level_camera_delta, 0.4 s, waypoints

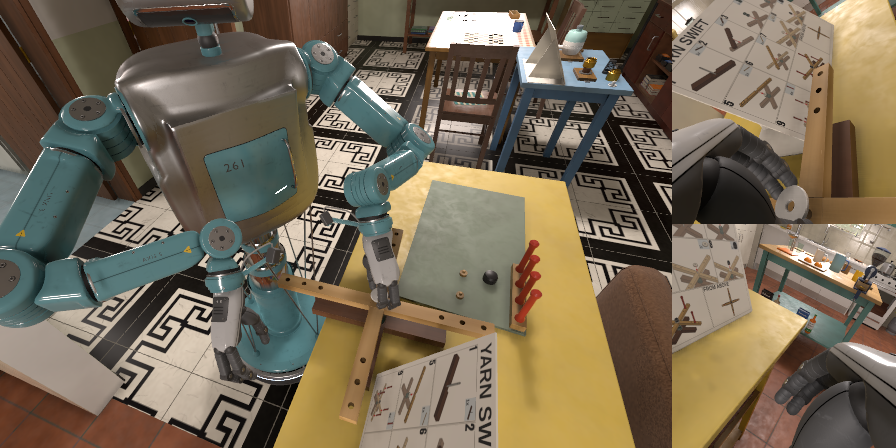R -167 567 257, 32 94 -11, -26 -3 -96, 51, tips 15 14 124, 21 79 126, 4 80 126. L 63 563 379, 0 100 0, -33 0 94, 30, tips 15 -24 124, 21 -68 125, 4 -69 126. Base. Camera 678, -3 69 72, 100 4 0

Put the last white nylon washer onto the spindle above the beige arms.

R500500500500500500499t500499500i499499500m500500500 L499511500500500500497t500498500i500501500m500501499 B500500500
